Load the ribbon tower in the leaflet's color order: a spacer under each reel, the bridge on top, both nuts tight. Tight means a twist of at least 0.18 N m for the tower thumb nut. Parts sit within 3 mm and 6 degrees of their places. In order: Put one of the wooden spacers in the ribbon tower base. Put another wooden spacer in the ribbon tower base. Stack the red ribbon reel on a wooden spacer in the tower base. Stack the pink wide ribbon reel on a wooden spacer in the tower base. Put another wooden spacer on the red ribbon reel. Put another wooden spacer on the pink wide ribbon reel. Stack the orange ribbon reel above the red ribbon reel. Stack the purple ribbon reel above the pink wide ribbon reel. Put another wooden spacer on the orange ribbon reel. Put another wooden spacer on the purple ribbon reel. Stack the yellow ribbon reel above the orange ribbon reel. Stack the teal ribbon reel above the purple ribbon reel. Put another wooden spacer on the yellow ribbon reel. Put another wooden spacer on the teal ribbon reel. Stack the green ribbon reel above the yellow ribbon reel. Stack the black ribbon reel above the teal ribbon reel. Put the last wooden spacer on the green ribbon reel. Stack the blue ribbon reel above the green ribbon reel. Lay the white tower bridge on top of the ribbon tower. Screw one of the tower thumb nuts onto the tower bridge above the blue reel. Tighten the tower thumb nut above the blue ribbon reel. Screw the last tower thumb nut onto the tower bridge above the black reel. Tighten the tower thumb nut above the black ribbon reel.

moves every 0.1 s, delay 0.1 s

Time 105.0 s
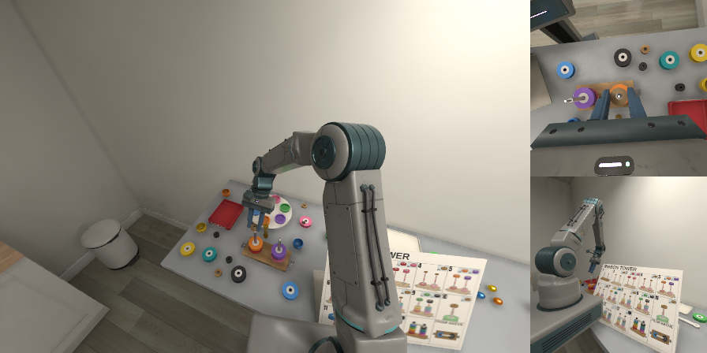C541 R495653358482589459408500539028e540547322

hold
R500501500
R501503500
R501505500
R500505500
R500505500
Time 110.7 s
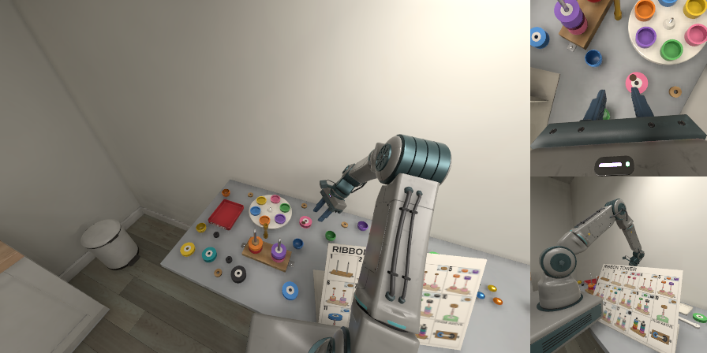C541 R561668383455589491481500598042e575556326

R546517509501519500500
R547519510500519500500
R547519510500518500500
R544519509500516500500
R535516507500511500500
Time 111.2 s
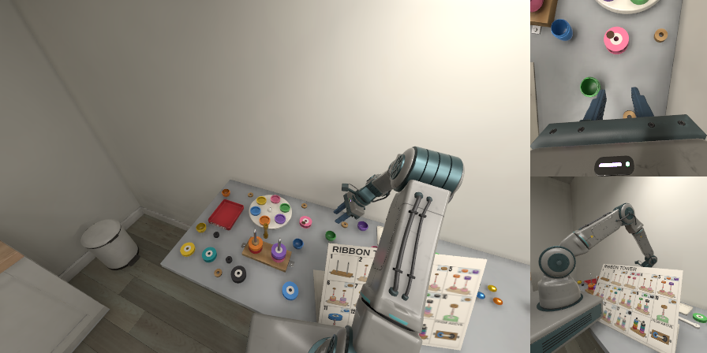C541 R587677389455589508518500598042e587564326

R523511505500506499500
R512506503
R504502502
hold
hold
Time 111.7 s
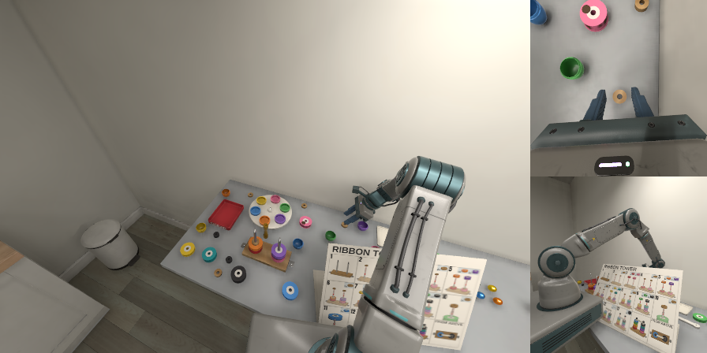C541 R598682391457589512528500596042e592570328

hold
R501508500
R502517500
R502522499
R501520500
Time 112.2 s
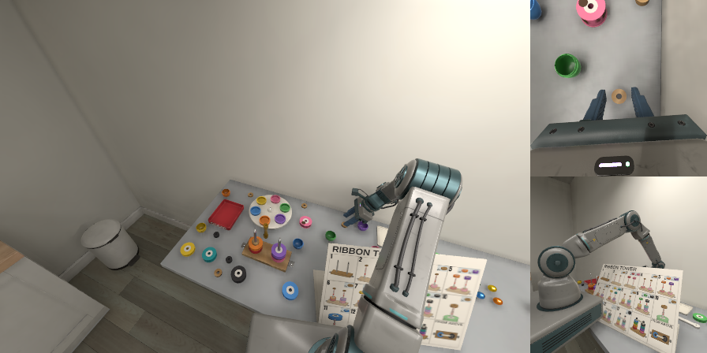C541 R599687391457589512528500596042e593572329

R500515499
R500511500
R500506500
hold
hold
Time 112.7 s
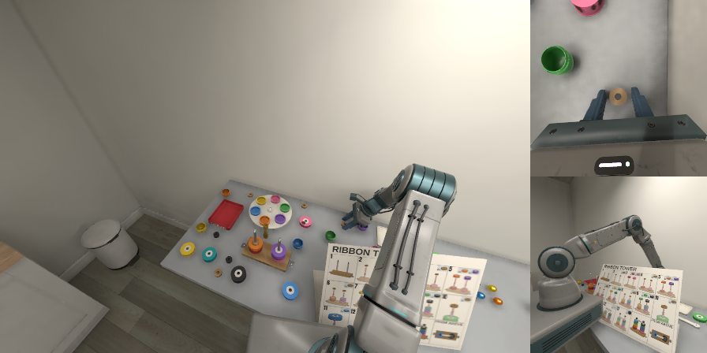C541 R599693391457589512528500596042e594577330

hold
R500500499500500500460
R500500500500500500460
R500500500500500500474
hold
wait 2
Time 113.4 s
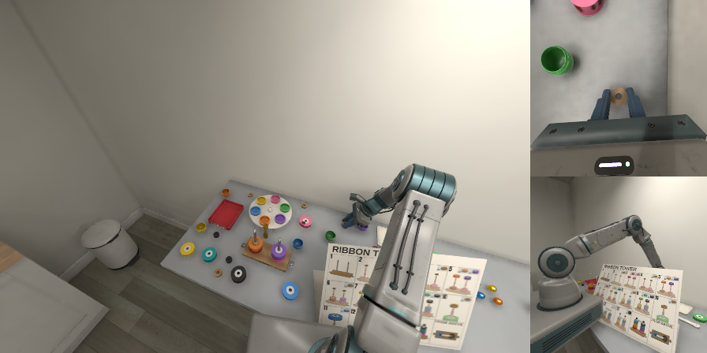C541 R599693391457589512528500596027e594577330

R500496500
R500490499
R493484496500497500500
R482479490500492500500
R470476485500487500500
R463473480500483500500
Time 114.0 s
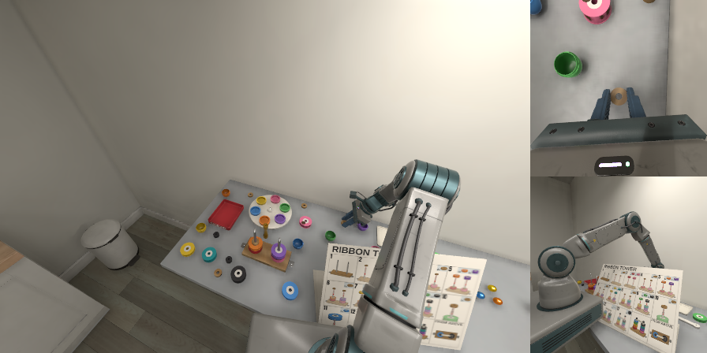C541 R596687389456589511524500597027e592572329

R459474477500481501500
R456475476500480501500
R456476477500480501500
R457476477499480500500
R457477477499480500500
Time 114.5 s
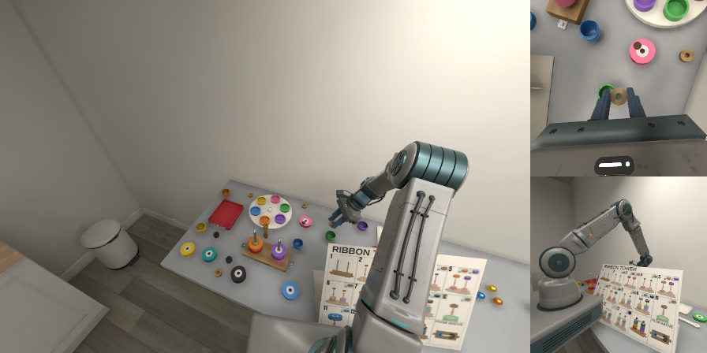C541 R575675378455589497492499600027e582558324

R457479477499480500500
R457479476500480500500
R457480477500480500500
R457480477500480501500
R457481477499480501500
